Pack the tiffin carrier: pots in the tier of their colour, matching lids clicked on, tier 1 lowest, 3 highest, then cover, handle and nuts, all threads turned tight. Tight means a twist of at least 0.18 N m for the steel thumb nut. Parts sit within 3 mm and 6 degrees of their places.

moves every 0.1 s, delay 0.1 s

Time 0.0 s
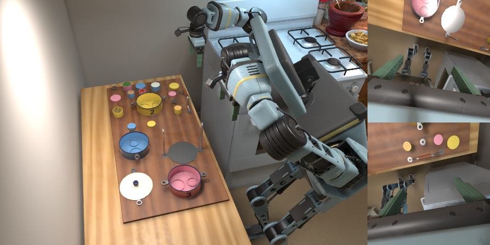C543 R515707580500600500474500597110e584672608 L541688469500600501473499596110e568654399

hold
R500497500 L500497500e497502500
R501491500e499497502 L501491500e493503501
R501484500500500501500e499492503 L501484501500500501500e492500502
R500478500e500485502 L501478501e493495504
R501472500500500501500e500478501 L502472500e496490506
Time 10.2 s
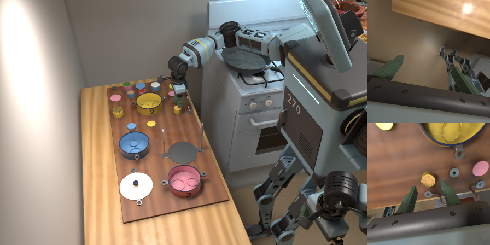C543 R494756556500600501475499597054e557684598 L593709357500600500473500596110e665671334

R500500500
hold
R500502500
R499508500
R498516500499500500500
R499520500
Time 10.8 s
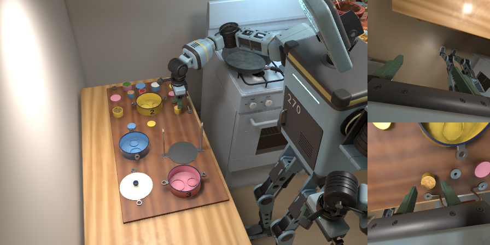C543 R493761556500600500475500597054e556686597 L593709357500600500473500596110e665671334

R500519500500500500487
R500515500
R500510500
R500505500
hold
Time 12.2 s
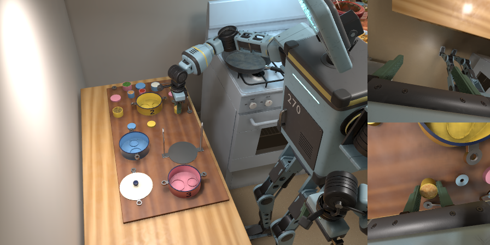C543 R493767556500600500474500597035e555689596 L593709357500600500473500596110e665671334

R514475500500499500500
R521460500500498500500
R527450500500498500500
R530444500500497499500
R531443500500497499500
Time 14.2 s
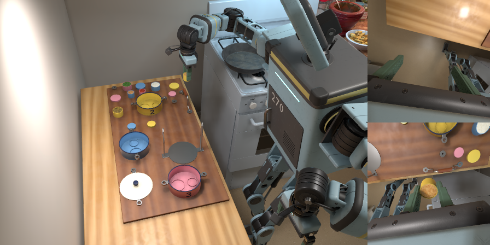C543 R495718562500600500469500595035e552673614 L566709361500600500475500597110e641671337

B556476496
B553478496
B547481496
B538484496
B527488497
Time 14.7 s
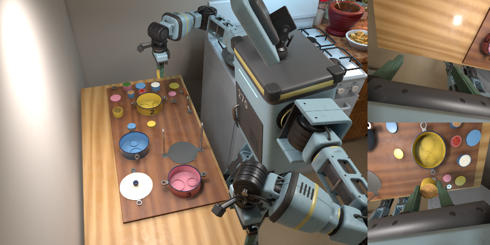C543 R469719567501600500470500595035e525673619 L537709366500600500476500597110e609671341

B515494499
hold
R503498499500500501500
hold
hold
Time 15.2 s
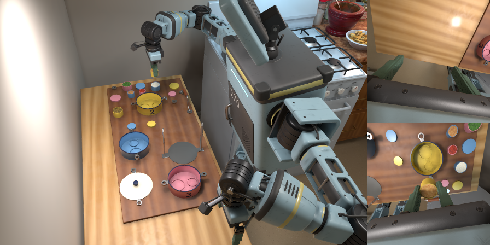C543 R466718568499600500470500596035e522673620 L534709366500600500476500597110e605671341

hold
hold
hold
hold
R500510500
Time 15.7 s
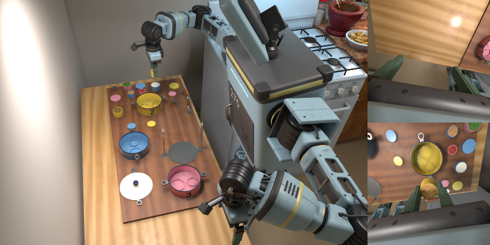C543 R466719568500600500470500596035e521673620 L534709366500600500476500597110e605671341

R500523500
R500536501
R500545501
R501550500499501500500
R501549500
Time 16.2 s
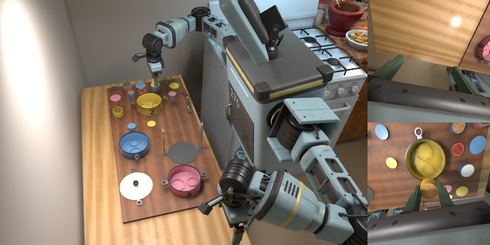C543 R466741568500600500471500596035e522677620 L534709366500600500476500597110e605671341

R500538501
R500525501
R500512500
hold
hold
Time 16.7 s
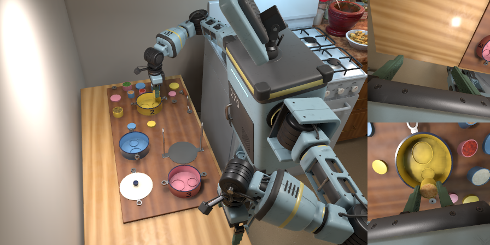C543 R466751568500600500471500596035e521680620 L534709366500600500476500597110e605671341

R498512499
R497523498
R497528498
R497527499
R499521499
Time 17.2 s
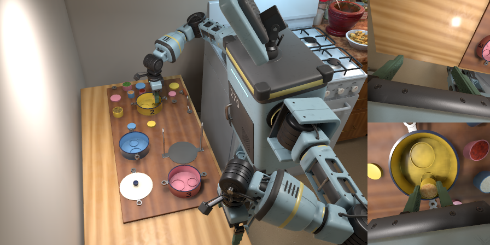C543 R464762568500600500471500596035e518683618 L534709366500600500476500597110e605671341

R500513500
R500506500
hold
hold
R501500500500500500510
R501500500500500500509
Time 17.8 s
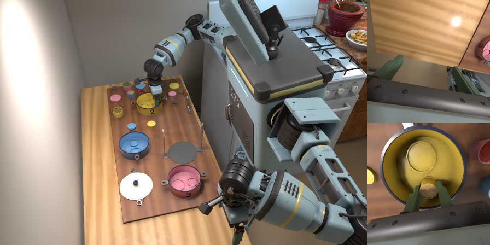C543 R464766568500600500471500596035e518685617 L534709366500600500476500597110e605671341

R500500500
hold
R499493500
R499482500
R496471505500502500500
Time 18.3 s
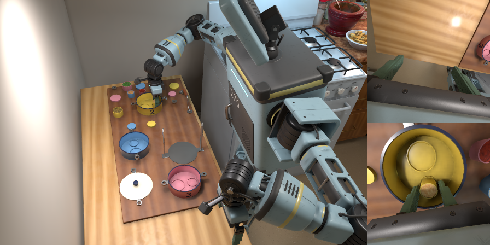C543 R464763568500600500471500596044e518684618 L534709366500600500476500597110e605671341

R489464514500505500500
R481470523500516500510
R476488529500531499500e498494500
R474504532500540499500
R473510532500543500500
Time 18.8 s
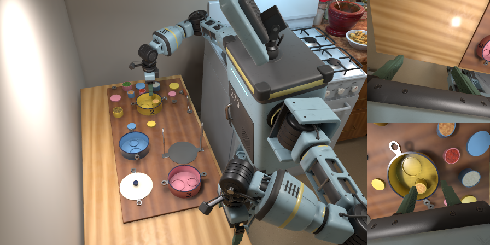C543 R456751578500600500505500600054e519680618 L534709366500600500476500597110e604671341

R476510529500535500500
R481509524500520500500
R487506516500508500500
R494503507
R499500502501500501500
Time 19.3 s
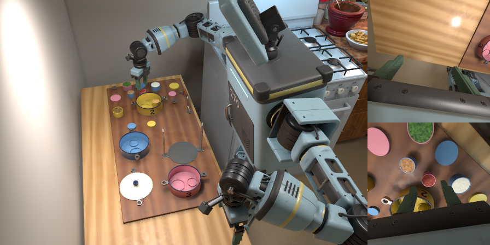C543 R445756591501600499547500588054e515682616 L534709366500600500476500597110e605671341

hold
hold
R500509499
R500517498
R500520499
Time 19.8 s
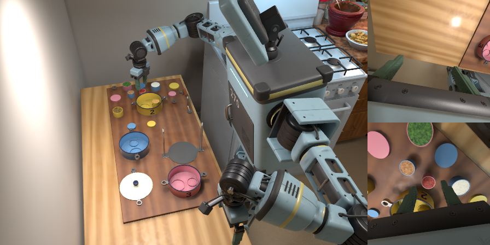C543 R446759590500600500547500588054e515683616 L534709366500600500476500597110e605671341

R500519499500500500487
R501515500
R500511500
R500505500
R500502500
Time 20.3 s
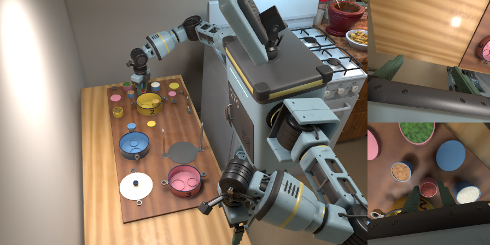C543 R446766590500600500547500588041e514686615 L534709366500600500476500597110e605671341

R500500500500500500492
hold
R500500500500500500496
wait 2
R500488500
R500473499
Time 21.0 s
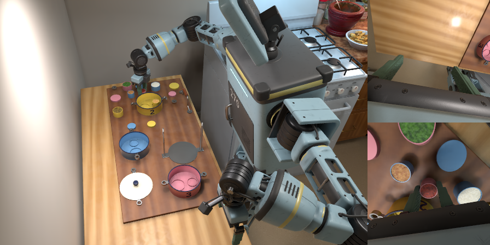C543 R446765590500600500547500588035e514685615 L534709366500600500476500597110e605671341

R503458494
R507452485
R513461468500499500500
R520477452500497499500e498493499
R524491444500495499500
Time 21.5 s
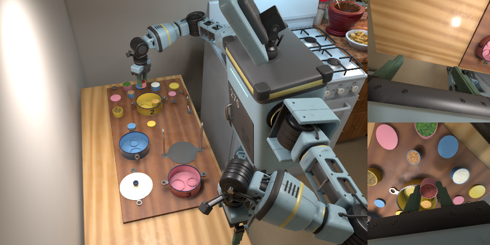C543 R450745580499600500546500589035e516680617 L534709366500600500476500597110e605671341

R525497442499494499500
R526502442499492499500
R525500442500490500500
R525500442500489500500
R525500442499489500500e472508477
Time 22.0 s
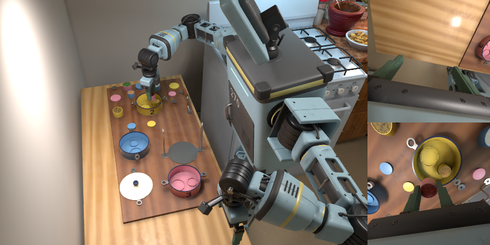C543 R465744545500600501530499595035e507684610 L534709366500600500476500597110e605670341

R524500443499489499500
R524500443500489499500
R524500442500489500500
R525501442500489500500
R525500443499488500500e471509452
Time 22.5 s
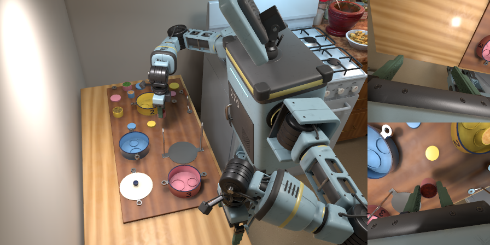C543 R479744514500600501509499600035e490690590 L534709366500600500476500597110e605671341

R524500443499488500500e474507447
R523500443500489500500e477508443
R524501443500489500500e482509440
R524501442499489500500e486507438
R524500442499490500500
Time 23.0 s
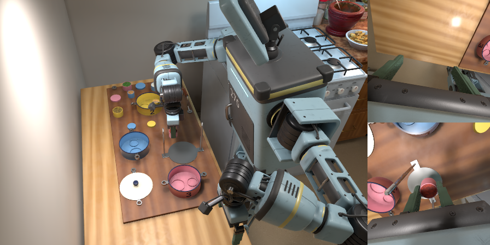C543 R492745485500600500490500599035e479694558 L534709366500600500476500597110e605671341

R524500442500491500500
R524500443500492500500
R523504444499494500500
R522508448499496500500
R515513464
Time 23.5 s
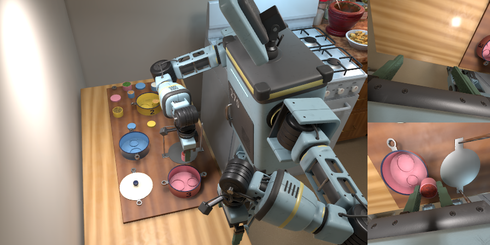C543 R506746451500600501475499597035e482697524 L534709366500600500476500597110e604671341

R508516481e507505482
R502512493
hold
hold
hold
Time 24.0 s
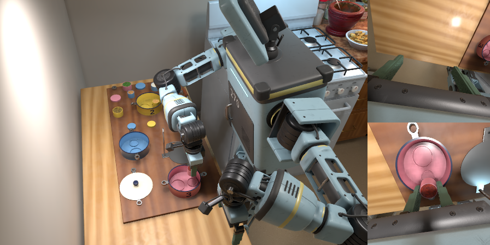C543 R508751446500600500475500597035e484699519 L534709366500600500476500597110e605671341

R501512499
R502523498
R502528498
R501527498
R500522499
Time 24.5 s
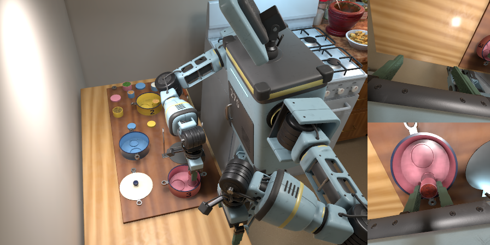C543 R509762445500600500475500597035e486704519 L534709366500600500476500597110e605671341

R500513500
R500506500
R500502500
hold
hold
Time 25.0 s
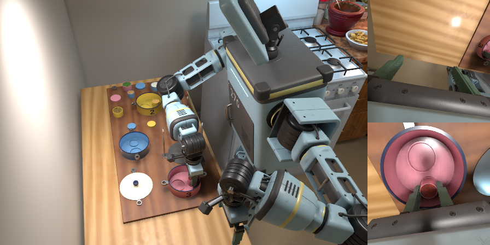C543 R509766445500600500475500597035e487706519 L534709366500600500476500597110e605671341

R500501500500500500510
R500501500500500500509
hold
hold
R500493500
R500481500
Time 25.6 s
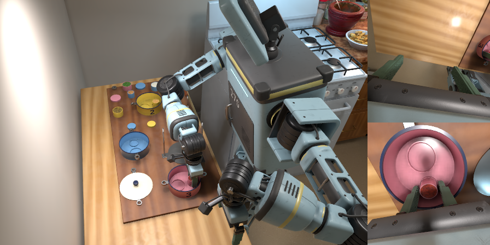C543 R509765445500600500475500597044e487706519 L534709366500600500476500597110e605671341

R498468507e491483506
R495459519e486478517
R490464535500500500524e485482532
R486481550e487490549
R484495559
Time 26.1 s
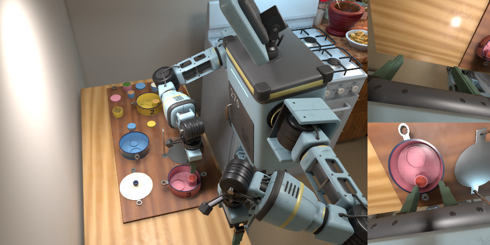C543 R506749456499600500475500597053e480697532 L534709366500600500476500597110e605671341

R484502562500499499500
R484504562500498499500
R484504561501498500500
R484504561501498500500e513490565
R483504560e519487565
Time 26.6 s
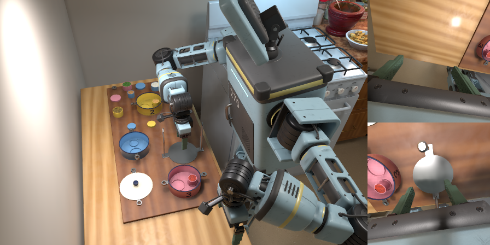C543 R495750493500600499472500596068e482695569 L534709366500600500476500597110e605671341

R483503560500498500500e525487563
R484503560e531487560
R483504561501498500500e535486556
R482503560501498500500e539484551
R483504560500498500500e541484545
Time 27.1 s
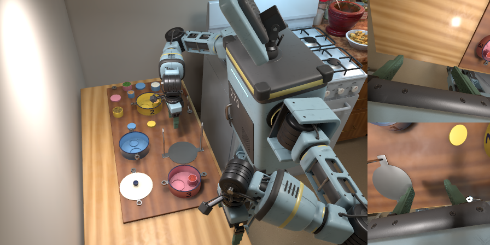C543 R486751523500600500468500595068e499687602 L534709366500600500476500597110e605671341

R483503560
R483504561501498500500
R482503561501498501500
R482504561500498500500
R482504560500498500500
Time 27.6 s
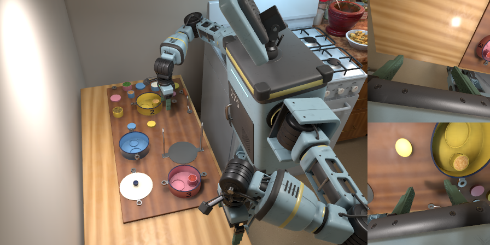C543 R475753560500600500465501594068e521679620 L534709366500600500476500597110e605671341

R482504561
R482504561501499501500
R482503560
R483503559500499500500
R486503551500499500500
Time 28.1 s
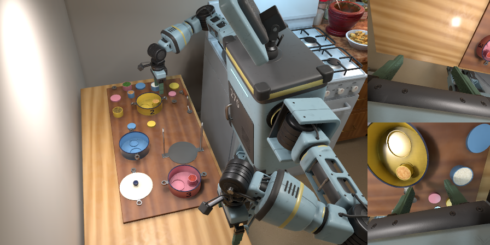C543 R466755590500600499463501593068e531675624 L534709366500600500476500597110e605671341

R489502538
R493502522
R497501509
hold
hold
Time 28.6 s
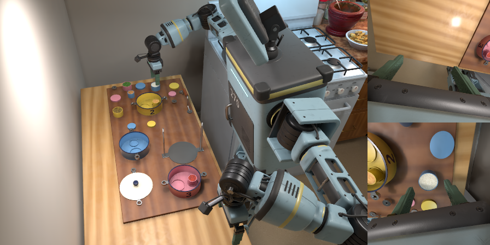C543 R462756605500600499463501593068e532675625 L534709366500600500476500597110e605671341

hold
hold
R500508499
R500516499501500500500
R500520499
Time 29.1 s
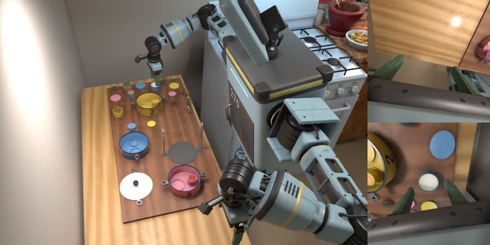C543 R462760604500600500463500593068e531676624 L534709366500600500476500597110e605671341

R499519499500500500487
R500516500
R500510500
R500505500
hold
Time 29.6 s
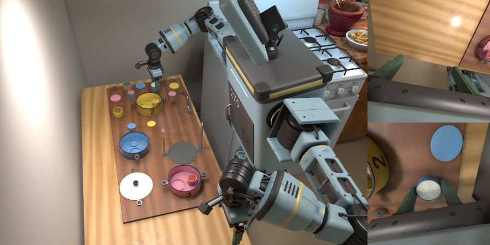C543 R462766604500600500463500593055e529678623 L534709366500600500476500597110e605671341

hold
R500500500500500500491
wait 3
R500500500500500500496
hold
hold
R500488500
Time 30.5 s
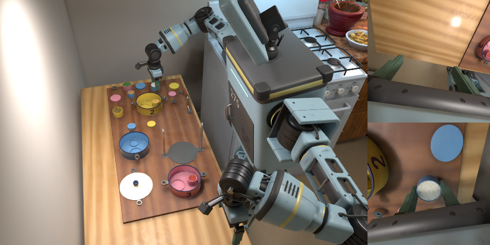C543 R462767604500600500463500593049e529678623 L534709366500600500476500597110e605671341

R500475498
R499462489500499500500
R497458477500498500500
R494470460500495500500
R492486446500490500500
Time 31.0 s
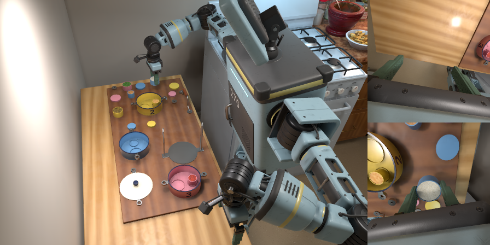C543 R461750597500600500461500592049e530675624 L534709366500600500476500597110e605671341

R491497440500482500500e469508487
R491500439500477500500e465507483
R491501439500474500500
R492502438500471500500
R492503439500471500500
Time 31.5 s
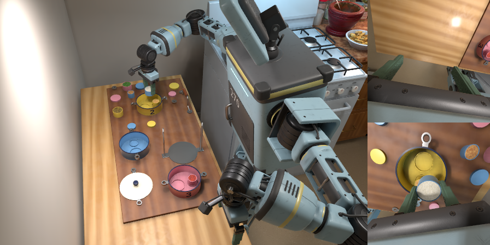C543 R457749564500600501428500570049e511681613 L534709366500600500476500597110e605670341

R491501440500471500500
R491501440499471500500e462507465
R491502440499471501500e464505462
R491502439500471501500
R491501439500472501500
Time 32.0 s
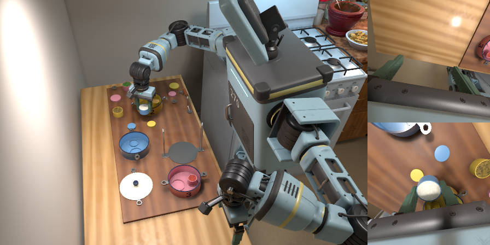C543 R452750527500600500401500515049e491685593 L534709366500600500476500597110e605671341

R491502440500474500500
R491501440500476500500
R492501441500482501500e479501448
R492501444499488501500
R494501456499494500500
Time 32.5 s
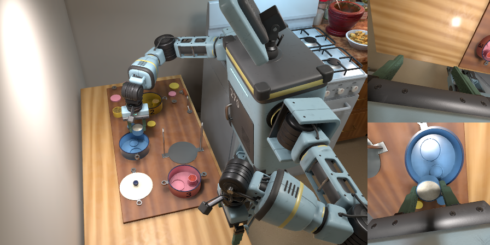C543 R448751497500600501402500478049e479688564 L534709366500600500476500597110e605671341

R496501470
R498501486500500501500
R499500497
hold
hold
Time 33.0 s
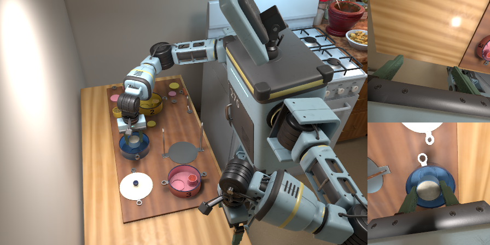C543 R447751486499600500403500475049e478688556 L534709366500600500476500597110e605671341

R501512499
R501524498
R501529498
R500526498
R501521499
